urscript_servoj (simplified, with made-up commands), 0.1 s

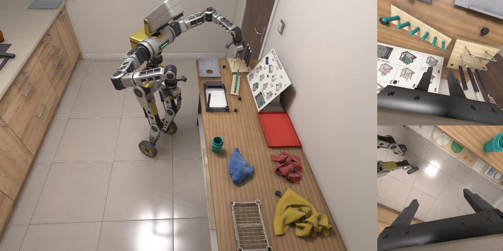R joints 112 68 -93 97 -80 106 -47, 420 -371 282, 0 0 -100, 97 -23 0, 110. L joints 114 58 -115 87 85 -76 63, 538 399 209, 28 19 -94, -56 83 0, 36. Torso joints 467. Base. Camera 1000 -1190 1238, -32 57 -76, 85 52 3
right: servoj([1.9477, 1.1857, -1.6185, 1.6845, -1.3923, 1.8553, -0.8219])
right: rq_move(0)
left: servoj([1.9835, 1.0150, -2.0115, 1.5170, 1.4798, -1.3281, 1.0927])
left: rq_move(170)
set_torso([0.467])
set_base([0.000, 0.000, 0.0000])

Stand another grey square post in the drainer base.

right: servoj([1.9449, 1.1867, -1.6202, 1.6863, -1.3942, 1.8516, -0.8217])
left: servoj([1.9825, 1.0666, -2.0304, 1.3933, 1.5019, -1.2957, 0.9279])
set_torso([0.468])
set_base([0.000, 0.000, 0.0002])
